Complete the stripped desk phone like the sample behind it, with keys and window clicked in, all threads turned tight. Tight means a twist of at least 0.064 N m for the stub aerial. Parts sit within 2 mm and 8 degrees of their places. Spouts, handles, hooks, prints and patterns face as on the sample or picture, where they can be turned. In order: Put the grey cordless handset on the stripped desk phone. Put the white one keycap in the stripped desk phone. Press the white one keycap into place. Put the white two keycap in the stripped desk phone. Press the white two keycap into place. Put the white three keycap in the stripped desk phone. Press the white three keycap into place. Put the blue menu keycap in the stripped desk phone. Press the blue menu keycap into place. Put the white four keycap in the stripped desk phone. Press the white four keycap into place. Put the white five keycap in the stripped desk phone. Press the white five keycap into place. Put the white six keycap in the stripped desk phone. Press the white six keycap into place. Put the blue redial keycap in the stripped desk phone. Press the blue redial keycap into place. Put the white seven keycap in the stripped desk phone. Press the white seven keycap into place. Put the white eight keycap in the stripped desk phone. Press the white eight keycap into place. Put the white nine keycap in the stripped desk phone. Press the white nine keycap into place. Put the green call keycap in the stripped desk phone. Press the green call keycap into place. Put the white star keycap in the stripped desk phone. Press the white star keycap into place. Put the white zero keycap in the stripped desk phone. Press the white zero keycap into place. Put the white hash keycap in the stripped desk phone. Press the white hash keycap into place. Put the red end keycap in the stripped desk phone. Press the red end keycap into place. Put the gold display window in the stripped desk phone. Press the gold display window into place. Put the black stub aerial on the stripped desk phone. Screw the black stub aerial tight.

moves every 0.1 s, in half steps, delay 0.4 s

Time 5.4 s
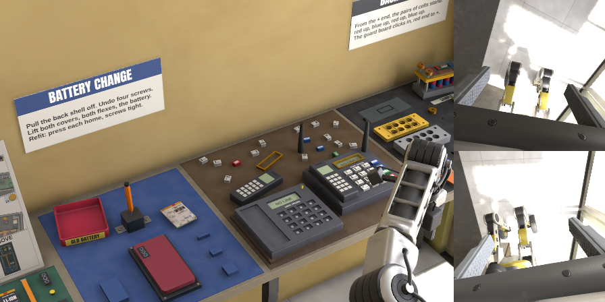C537 R647735534500600500576500565110e715704529 L580750498500600500576500565110e554709432

hold
B504500499
B515500497
B529500495
B541500493
B551500491
B557499490
B559499490
B557499490
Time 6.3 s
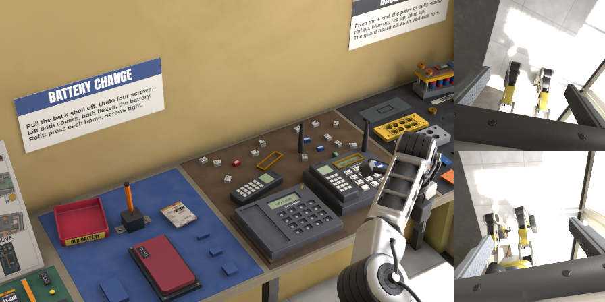C537 R643735541500600500577500564110e712704534 L575750506500600500576500564110e550709438

B551500490
B542500492
B530500495
B517500497
B507500501
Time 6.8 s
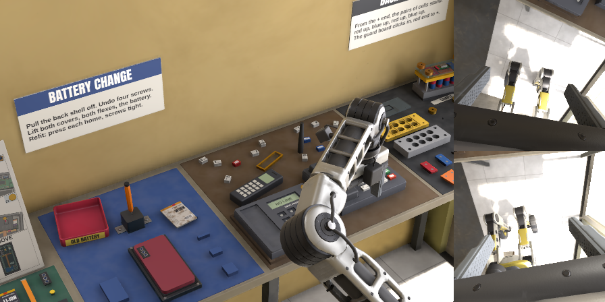C537 R627735566500600500579500561110e696704555 L558751533500600500579500561110e530709466

B511500508
B524500516
B539501524
B551501531
R497500501 B558502536
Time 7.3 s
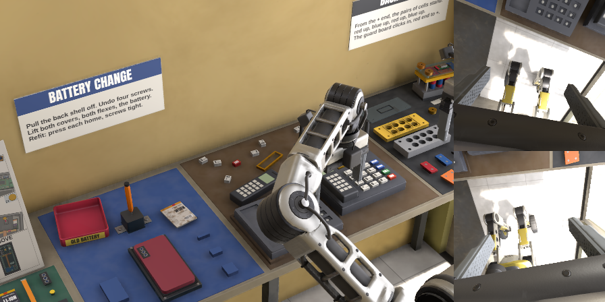C537 R620735575500600500580500561110e688704566 L551750543500600500579500561110e521709479

B560502537
R498500499 L498500499 B558502536
B552502533
B543501527
B532500520
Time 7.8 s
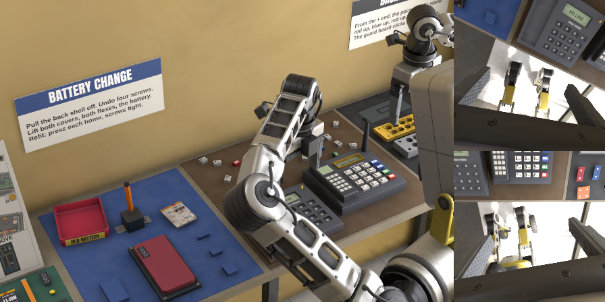C537 R593735593500600500572500569110e665704589 L528751554500600500572500569110e507709486

B518500512
hold
hold
hold
hold
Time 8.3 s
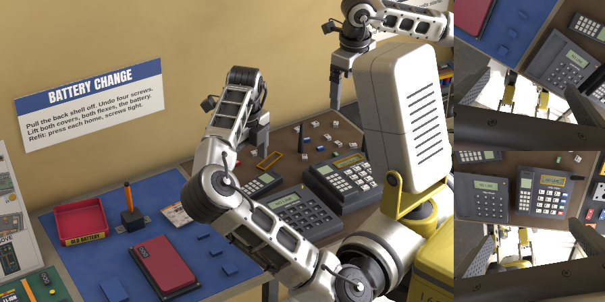C537 R564735608500600500565500576110e634704613 L504751562500600500565500576110e489709493

hold
R502500501
hold
hold
hold
R487514501500508500460 L489490489500496500500
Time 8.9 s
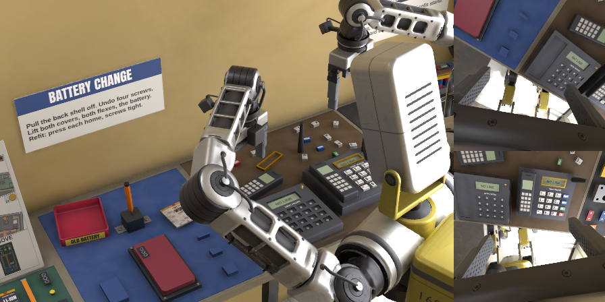C537 R564735608500600500565500576110e632704614 L504750562500600500564500576110e488709493

R471530501500520500460 L476482475500492500500
R454550502500538500462e467506512 L454488450500486500500
R438566504500556500500e452504512 L434500429500480500500
R427578504500564500500 L423512420500476500500
R425582503500564500500e434508512 L422522416500474500500
R425584503500564500500e430512512 L422530416500474500500
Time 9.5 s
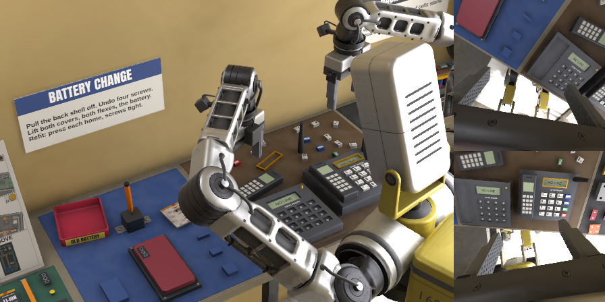C537 R561738608500600500570500572070e630704614 L501748559500600500562500578110e488709490

R422584504501564503500 L423534420498476499500
R425584503501564503500 L431540426498476499500e494536432
R426586506500564500500e422526504 L442542437499476502500e498532443
R427586504500566500500e420536504 L461538458499480502500e499526461
R429588505501566503500e424540501 L479532478500486500500
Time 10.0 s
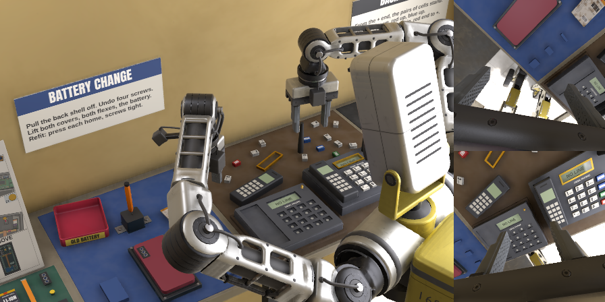C537 R542759609501600500598499521060e613706618 L481752538500600501543499590110e481716468

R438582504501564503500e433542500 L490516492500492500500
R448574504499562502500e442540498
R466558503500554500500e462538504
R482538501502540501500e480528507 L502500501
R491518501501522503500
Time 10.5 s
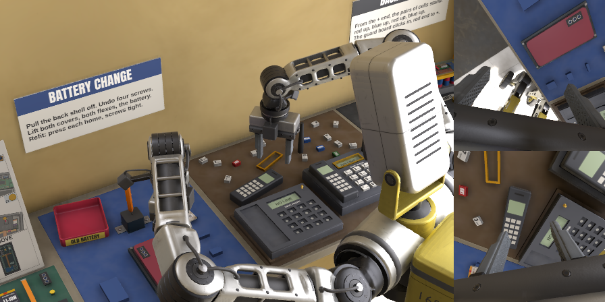C537 R522783610501600500592499460060e592713618 L467763523500600500524500597110e480724454

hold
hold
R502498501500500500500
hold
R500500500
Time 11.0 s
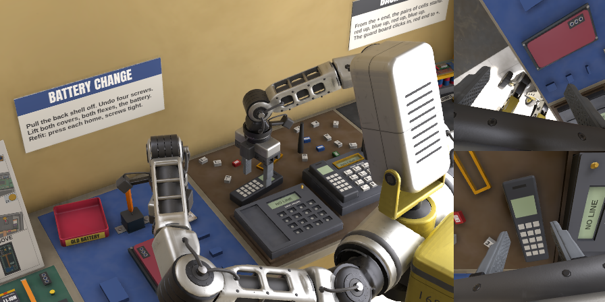C537 R513797611500600500567500425060e582721618 L467763523500600500523500597110e480724454

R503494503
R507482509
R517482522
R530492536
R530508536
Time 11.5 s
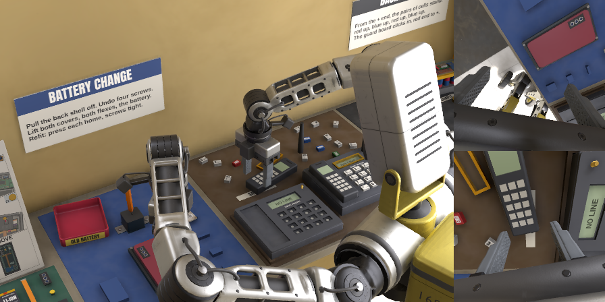C537 R513797611500600500566500425060e582721618 L467763523500600500523500597110e480725454

R519518523
R507518509
Re500510504
hold
hold
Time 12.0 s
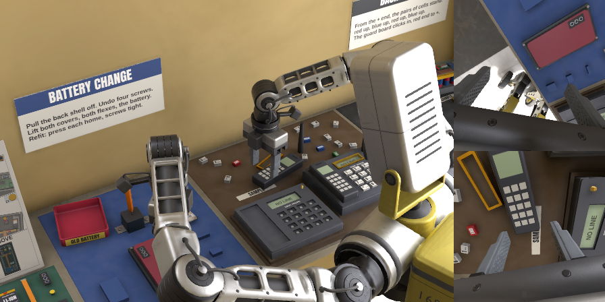C537 R519795618500600500566500425060e589721622 L467763523500600500523500597110e480725454

R500496500
R506488507
R515480515
R528484531
R539498542e541512521
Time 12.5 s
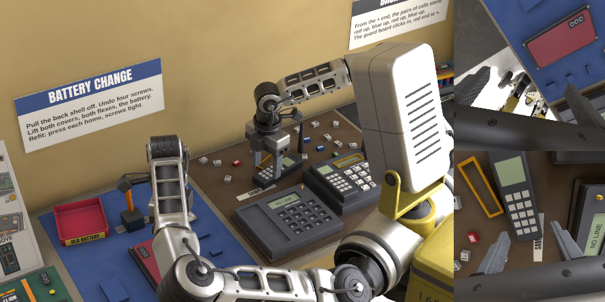C537 R520797619500600500566500425060e589723623 L467763523500600500523500597110e480725454

R532514533e534524523
R518520518e517522516
R508514508
hold
hold
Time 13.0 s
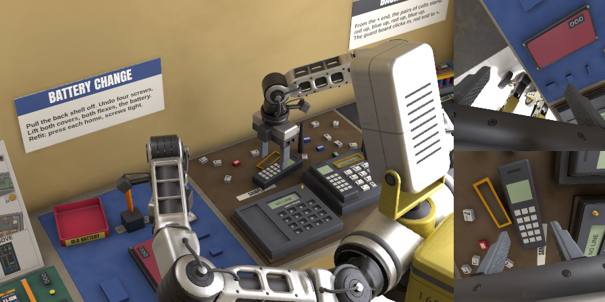C537 R526794625500600500566500425060e596723625 L467763523500600500523500597110e480725454

hold
R500522500
R498542499
R498542499
R500528500500498500460
